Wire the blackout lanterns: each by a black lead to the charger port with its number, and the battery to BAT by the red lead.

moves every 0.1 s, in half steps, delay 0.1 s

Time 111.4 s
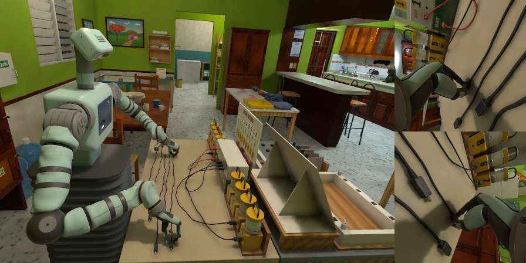C521 R487664396504590458600500509002t513529604i513551605m505536562e406619364 L472664561497591542400500493002t513471604i513450605m505463561e404610598

Rm500500497 L498498500m500500497
Rm500500497 Lt501489497i501510497
R498494500 L498496500
R496482500m500500497 L496484500m500500497
R488468499 L490468499
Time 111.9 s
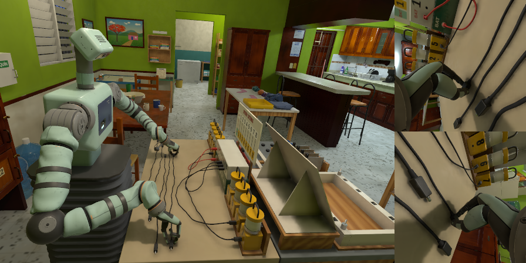C521 R487663396504590458600500509001t513529604i513550605m505537558e406619364 L472663561497591542400500493001t513470604i513450605m505463557e404609598

R466450499500496500500 L468450497500504498500
R448434498500490500500t501509498m500500498e469462463 L450436494500510500500m500500498
R454418502500480500500e480446454 L469420491500518500500
R475410512500472500500e500438456 L501410488500528500500
R510416525500464500500m500501498 L532416479502536500500m500499498
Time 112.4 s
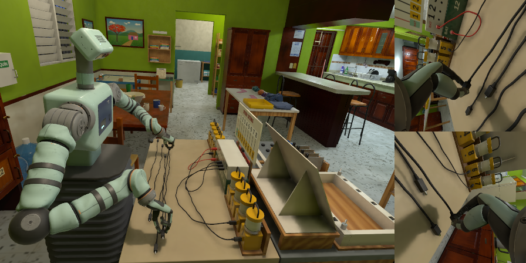C521 R478646396509591459598500520002t513529604i513550605m505537555e402608354 L465647559502591542400501503001t513470604i513449605m505463554e402599605

R541426540500458502500 L553426470502542500500
R558444547500454502500 L559442463500544502500
R564458552500454500500 L558456459498544502500
R563470556502454498500 L558466455498546500500
R565476560502454498500 L560472451498546498500
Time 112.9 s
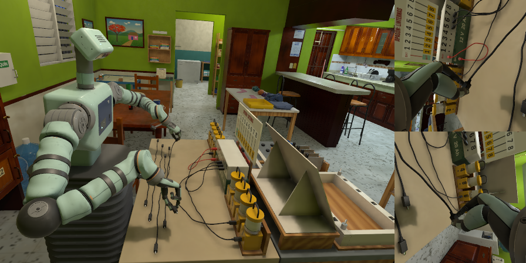C521 R492631408524590464582501557002t513530604i513550605m505538553e419599353 L480631550517591539409499542002t513470604i513449605m505462552e413590605

R565484564502454500500 L565478447498544498500
R562494568502454500500 L569484446498544500500
R556502571502454498500e561518541 L567488442498546500500
R550508573502454498500e556522545 L564492437498546498500
R544516574502454498500e554518549 L558494435498546498500
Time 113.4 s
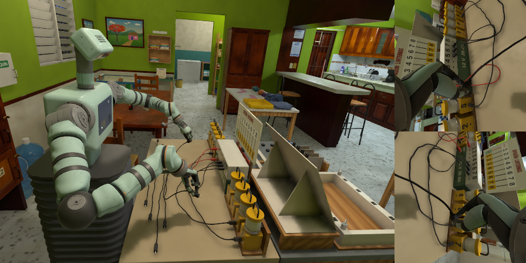C521 R509630427536591478551501586002t513530604i513550605m505538553e436602363 L499627534532591528435499576002t513470604i513449605m505462552e429591597

R542522574500454498500e554516555 L554496434500546498500
R542530576500454498500e553518561 L554500432500544498500
R544538576502454500500e552518569 L558506435498544500500
R550550569502456500500 L561514441498542500500
R555560559500462498500 L565520449498538498500
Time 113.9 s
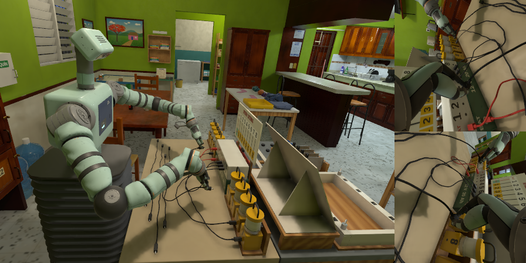C521 R522639447541591495510501599002t513530604i513550605m505538553e450606380 L516628516540591512472500596002t513470604i513449605m505462552e444591583

R552560545500472498500 L559528467498528498500
R546554528500482498500 L548530484500516500500
R533540515 L535528495500508500500
R521528508500498498500 L522522498
R514518503500498498500 L512514499500500498500
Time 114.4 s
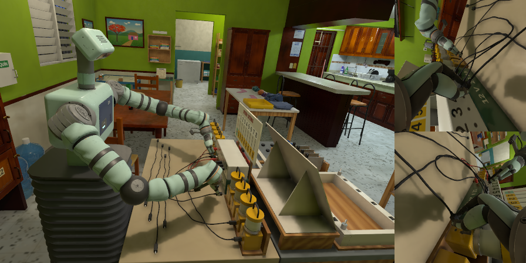C521 R534654456541591503491500600002t513530604i513550605m505538553e457609396 L530636509541591503491500600002t513470604i513449605m505462552e451594571

R508508503 L508508501
L502504500
R498498500
hold
hold
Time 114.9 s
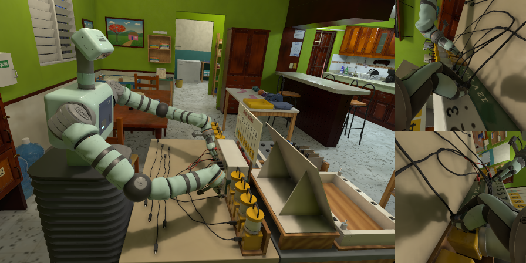C521 R536657456542591504491500600002t513530604i513550605m505538553e458609398 L532638509542591504491500600002t513470604i513449605m505462552e452595570

hold
hold
R502498500 L504496500
R508498501 L508496499
R510496501 L510496499
R510496499 L510496501
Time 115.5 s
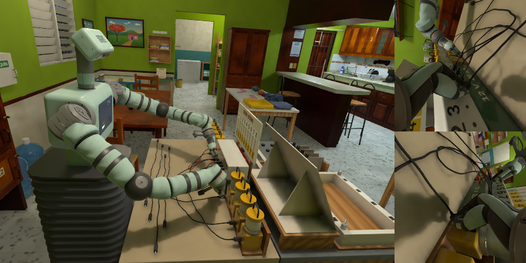C521 R538657456542591504490500600002t513530604i513550605m505538553e459608400 L533638509542591504491500600002t513470604i513449605m505462552e453595568

R508496499 L508498503
R506498499 L506500504
R506500499 L506500504
hold
hold
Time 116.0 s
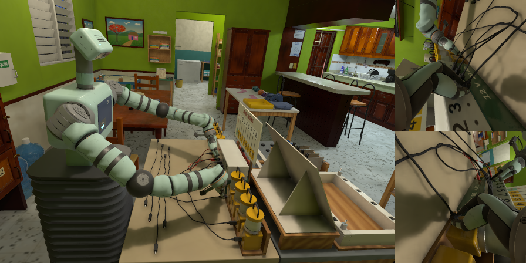C521 R539657456542591504490500600002t514530604i513550605m505538553e460607402 L535638510542591504491500600002t513470604i513449605m505462552e453595566

hold
hold
R504500498t500515494i503485494 L504500502t500484494i503517493m500500501
R506500499t500522490i504478490 L506500503t501478490i504524489
R512500499 L512502503t502477490i505524489
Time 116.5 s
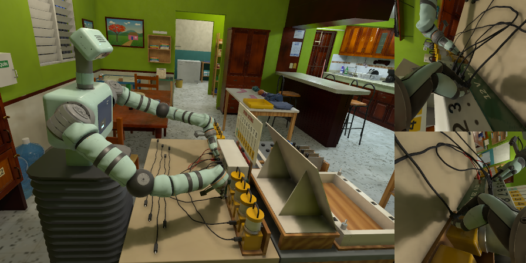C521 R539657456542591504490500600001t514531604i514550605m505538553e460607402 L535638510542591504491500600001t514470604i513450605m505462553e454594566

R516502499i503478490 L516502505t501477490
R518502500 L518502506
R520502500 L522502506
hold
R512502499
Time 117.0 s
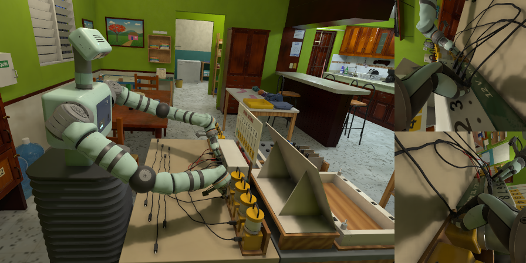C521 R541657456542591504490500600000t515532604i514551605m505538553e462606405 L537638510542591503491500600001t515469604i513450605m505462553e455594563

hold
hold
R500502500 L500502502
R488500503 L488500497
R488500503 L490498497
hold
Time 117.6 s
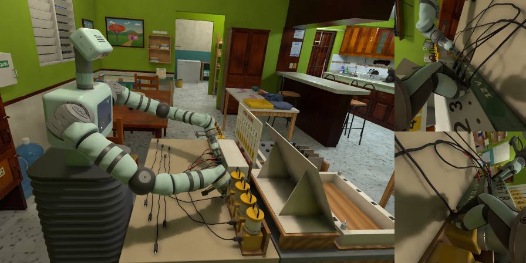C521 R540657456542591504491500600001t513531604i514550605m505538553e461607402 L536638509542591504491500600001t514469604i513450605m505462553e454594566

L492496499
hold
Rt501516494i503483493 Lt500483493i504519492
R496496502t500506498i501494498 L496496500t500494498i501507498
R498496502t500499500i499500500 Lt500501500i500499500
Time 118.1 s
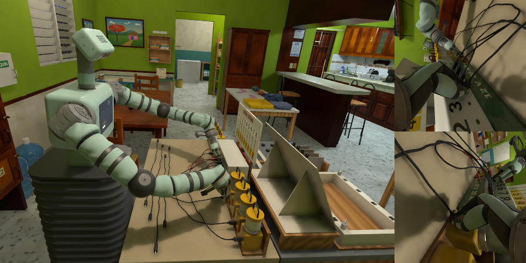C521 R540657456542591504491500600001t513530604i517550605m505538553e460607402 L536638509542591504490500600001t513470604i513450605m505462553e454594566

Rt500499500i498501500 L498496500t500501500
Rt500499500i499502500 Lt501501500i500498500
Rt500498500i499503500 Lt501502500i500498500
R496494500t500497500i499504500 L496494500t500506500i500495500m500500501
R490484499500502500500t500496500 L488486499t500507500m500500502
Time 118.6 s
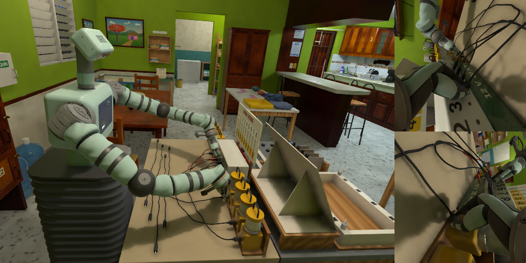C521 R540657456542591504491500600006t513527604i514553605m505538553e460607402 L536638509542591504491500600006t513473605i513447606m505462553e454594566

R480472494500504500500i500501500m500500501 L478474500500498500500t500505500i500497500m500502504
R463454485500510500500t500497500i500501500m500499504 L461460507500490500500t500502500m500503505
R446438473500520500500i499501500m500498506 L442452515500480500500m500501506
R431438458500534500500m500499506 L425456528500466500500
R425448443502546500500t499500500m500500506 L414466541500456500500t500498500i500502500m500499504
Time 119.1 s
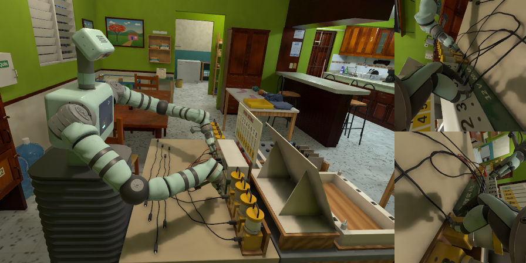C521 R531646451543590498503501600011t513523604i513556605m505536557e453607384 L526629512542590509479500598012t513478605i513443606m506464559e447590580

R425462433502550500500t500507499i500494499 L414478549500452502500t500493498i501507498m500499502
R430478428500552502500t500501500i500498500e433506434 L417488553498450502500t500498500i500502500
R432488426500554502500t501508498i501492498m500501500 L421498557500448500500t499500500
R434494424500554500500t500498501i500502501m500500501 L421506559500448502500
R432500424500554500500 L421512557500448502500
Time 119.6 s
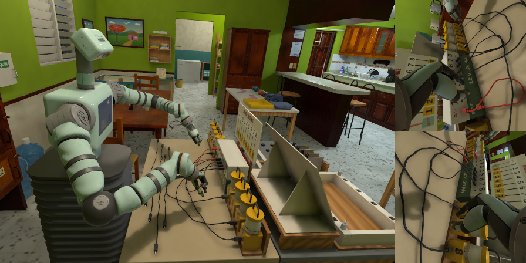C521 R512639432537590479550500587004t513527603i513551604m505537562e434607366 L503626526534590526437501578008t513475604i513446605m506463562e432589596

R430504422500554500500i499504501 L419518557500446502500
R430506422500554500500 L417526557502446500500
R428508424498554502500t500499500e425514480 L417532557502448500500
R428510424498554502500 L419540557502448502500
R426516423498554502500 L421548559502448502500
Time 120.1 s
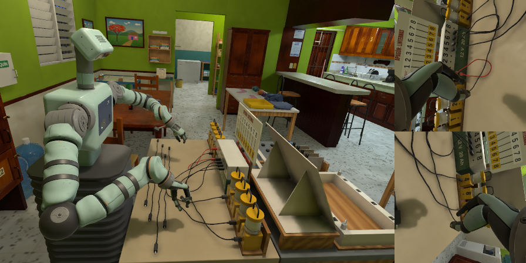C521 R492641411522591465585499552009t513524605i513554605m506536563e413610358 L481633542517591538408501539009t512476604i513445606m506463562e418593602

R428524428498552500500 L423556556502450502500
R436532432498548500500 L427562550502452500500
R450538446498538502500 L440562541502462500500
R467540461498528502500 L453556528502476502500
R484532477498516500500 L473542516502486502500
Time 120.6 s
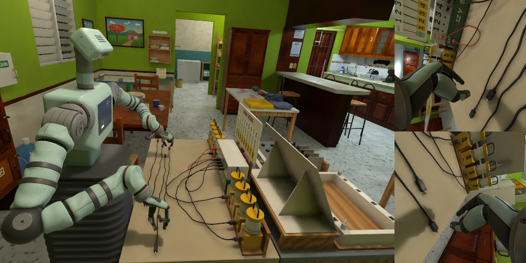C521 R476649393506591459599500514009t513524605i513554605m506536563e395613358 L462649555500591542400501499009t512476604i513445606m506463562e403601603

R493522489498506500500 L487526509
R496512496 L496512504500498500500
L498502502
hold
hold
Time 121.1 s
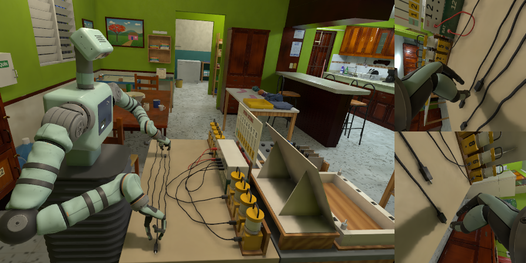C521 R474654391504591458600500509009t513524605i513554605m506536563e393614358 L459654557498591542400500495009t512476604i513445606m506463562e402603603

R500508502 L498508498500496500500
R500520504 L498520496500494500500
R500526502 L498526496500494500500
R498530502 L500528498
R498526502 L498526498500498500500
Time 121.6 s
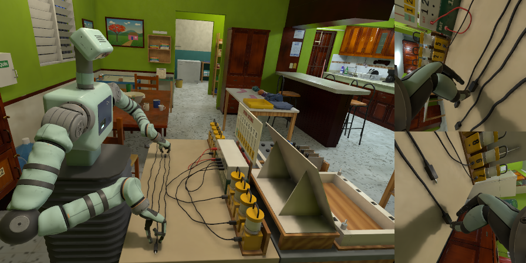C521 R474660391504590458600500509009t513524605i513554605m506536563e393616360 L459660556496591542400500491009t512476604i513445606m506463562e401607600

R498520502t500504500i500497500 L498520500t500498500i500504500
R498512500t500506500i501495500 L498512500t500495500i500506500
R498506500i501495500 L498506500i500506500
Rt500505500i501494500 Lt500496500i501507500
Rt500502499i500497499 Lt500499500i500503499
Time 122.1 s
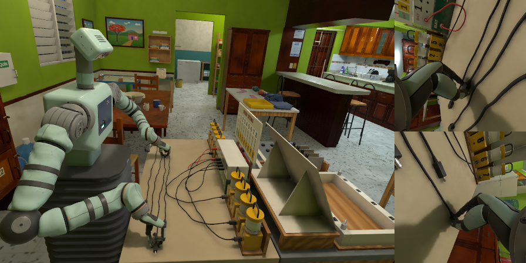C521 R474664392504591458600500509003t512528605i513551606m506536563e392616361 L459664556496591542400500491004t512473605i513450606m506463562e401609600

Rt501506498i501494498m500500498 Lt501495498i501507497m500500499
Rt501510496i501490496m500500497 L500498500t501491497i502510496m500500497
R500498500t501511496 Lt501489496i502510496
Ri501490497m500500497 Lm500500497
Rm500500497 Lt501490497m500500497
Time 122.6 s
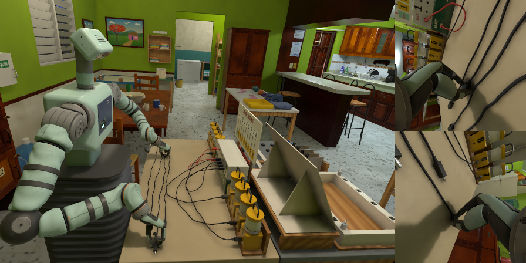C521 R474664392504591458600500509002t512529604i513550605m506537560e392617361 L459664556496591542400500491002t512472604i514451605m506463559e401609600

Ri502490497
R498496500m500500497 L498494500i501510497m500500497
R500482500500498500500e507492491 L500482498
R504464502500496500500e513486487 L504466494500504500500
R513442511500488500500m500500498 L516442481500512500500m500500498
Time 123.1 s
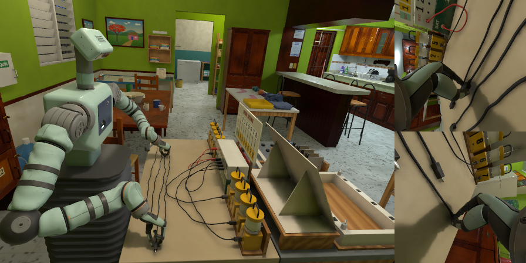C521 R475660392505591458599500510001t512529604i514550606m506537556e394615359 L460660556497591542400500492002t512472604i513451606m506463556e402608600

R524424520500480500500 L529422468500520500500e540478501
R538420527500470500500 L544416454500530500500e558476497
R547426534500462500500t502510497m500501498 L555418439500538500500t502490497m500499498e571478488
R551440540500456500500 L562428427500542500500
R550454544500454500500 L563440421500546500500
